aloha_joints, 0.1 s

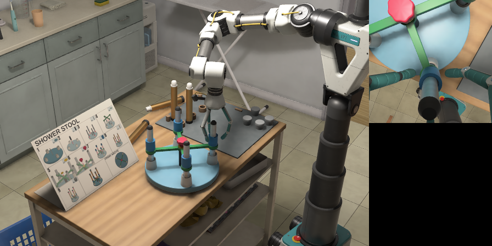R joints 44 73 -59 111 -107 82 31, 396 -331 169, 1 1 -100, -100 -8 -1, 59, tips 0 -36 200, 31 18 199, -31 18 199. Torso joints 541. Base. Camera 1709 920 1383, -57 -62 -54, -74 68 0
[0.768, 1.269, -1.029, 1.940, -1.864, 1.426, 0.544, 0.34, 0.000, -0.036, 0.200, 0.031, 0.018, 0.199, -0.031, 0.018, 0.199, 0.541, 0.000, 0.000, 0.000]

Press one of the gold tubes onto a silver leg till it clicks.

[0.824, 1.295, -0.986, 1.981, -1.802, 1.509, 0.551, 0.34, 0.000, -0.036, 0.200, 0.031, 0.018, 0.199, -0.031, 0.018, 0.199, 0.541, 0.000, 0.000, 0.000]
